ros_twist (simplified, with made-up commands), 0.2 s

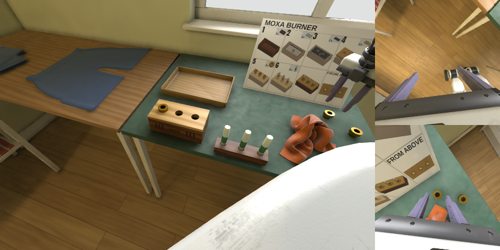R 267 -776 876, -1 -12 -99, -100 6 0, 54. L 399 300 1013, 0 0 -100, 0 -100 0, 128. Base. Head -30 48. Camera 138 -40 1285, 58 -34 -74, -50 -87 0

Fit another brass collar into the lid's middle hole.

right_twist: {linear: {x: -0.001, y: 0.001, z: -0.110}, angular: {x: 0.00, y: 0.00, z: 0.00}}
right_gripper: {position: 0.054}
left_twist: {linear: {x: 0.000, y: 0.000, z: 0.000}, angular: {x: 0.00, y: 0.00, z: 0.00}}
left_gripper: {position: 0.128}
cmd_vel: {linear: {x: 0.000, y: 0.000}, angular: {z: 0.00}}
head: {pan: 0.00, tilt: 0.00}
